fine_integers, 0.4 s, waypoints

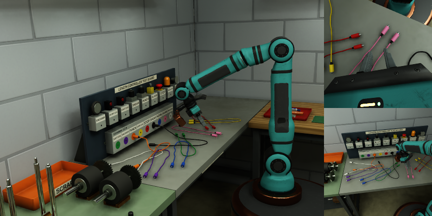R 445 141 66, -31 -39 -87, -78 63 0, 32. Camera -695 1761 668, 64 -72 -25, -75 -65 -5
44475,14139,6577,11400,-23982,3093,3219

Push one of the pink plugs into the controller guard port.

39272,10825,6206,2670,-26071,759,3219
